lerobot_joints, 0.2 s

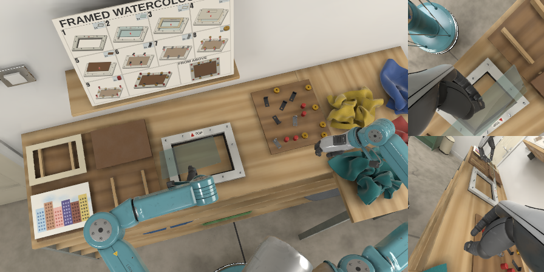R joints 76 77 -57 99 114 -74 -51, 478 -358 920, 0 0 -100, 35 94 0, 7, tips 15 31 125, 15 62 125, 6 44 74. L joints 108 28 -88 117 73 -91 -92, 530 94 954, 87 -1 -49, 49 0 87, 0, tips 15 -42 122, 17 -54 123, 4 -54 123. Torso joints 205. Base. Camera 187 137 2159, 35 -9 -93, -25 -97 0
{"right_j1.pos": 76.4, "right_j2.pos": 77.1, "right_j3.pos": -56.7, "right_j4.pos": 99.1, "right_j5.pos": 114.1, "right_j6.pos": -74.3, "right_j7.pos": -51.2, "right_grip.pos": 7, "right_thumb_x.pos": 14.9, "right_thumb_y.pos": 31.1, "right_thumb_z.pos": 124.6, "right_index_x.pos": 15.5, "right_index_y.pos": 61.9, "right_index_z.pos": 125.4, "right_middle_x.pos": 6.3, "right_middle_y.pos": 43.8, "right_middle_z.pos": 74.2, "left_j1.pos": 108.1, "left_j2.pos": 28.2, "left_j3.pos": -87.9, "left_j4.pos": 116.7, "left_j5.pos": 72.8, "left_j6.pos": -91.1, "left_j7.pos": -92.4, "left_grip.pos": 0, "left_thumb_x.pos": 15.2, "left_thumb_y.pos": -42.0, "left_thumb_z.pos": 122.2, "left_index_x.pos": 16.9, "left_index_y.pos": -54.1, "left_index_z.pos": 123.2, "left_middle_x.pos": 4.4, "left_middle_y.pos": -54.1, "left_middle_z.pos": 123.4, "t1.pos": 205.3, "forward.pos": 0.0, "left.pos": 0.0, "turn_left.pos": 0.0}

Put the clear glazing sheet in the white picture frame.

{"right_j1.pos": 76.4, "right_j2.pos": 77.2, "right_j3.pos": -56.7, "right_j4.pos": 99.2, "right_j5.pos": 114.2, "right_j6.pos": -74.2, "right_j7.pos": -51.2, "right_grip.pos": 7, "right_thumb_x.pos": 14.9, "right_thumb_y.pos": 31.2, "right_thumb_z.pos": 124.6, "right_index_x.pos": 14.9, "right_index_y.pos": 62.1, "right_index_z.pos": 125.5, "right_middle_x.pos": 6.3, "right_middle_y.pos": 43.7, "right_middle_z.pos": 74.7, "left_j1.pos": 107.2, "left_j2.pos": 20.5, "left_j3.pos": -88.4, "left_j4.pos": 111.3, "left_j5.pos": 71.2, "left_j6.pos": -91.2, "left_j7.pos": -90.5, "left_grip.pos": 0, "left_thumb_x.pos": 19.0, "left_thumb_y.pos": -66.0, "left_thumb_z.pos": 109.7, "left_index_x.pos": 19.8, "left_index_y.pos": -37.7, "left_index_z.pos": 115.5, "left_middle_x.pos": 5.0, "left_middle_y.pos": -48.7, "left_middle_z.pos": 120.7, "t1.pos": 205.3, "forward.pos": 0.1, "left.pos": 0.0, "turn_left.pos": 0.0}
